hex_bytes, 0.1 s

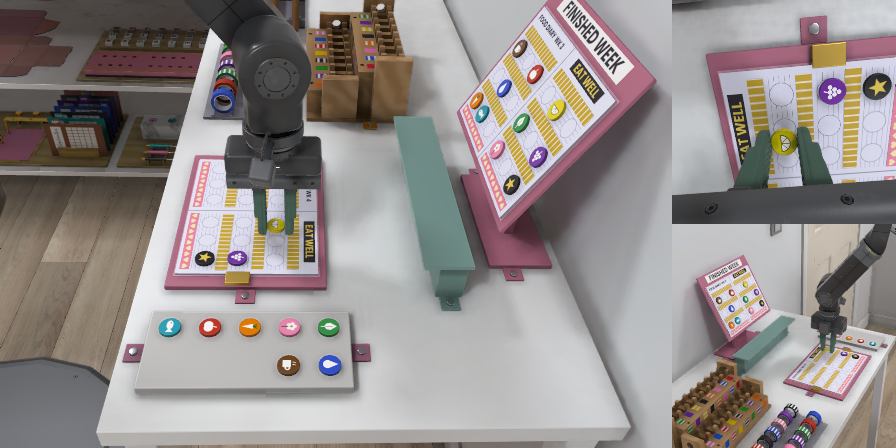R -54 521 592, 0 100 0, -100 0 -4, 23. Camera 564, 3 66 75, 100 -5 0

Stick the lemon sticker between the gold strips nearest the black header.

802804847800800800CA9
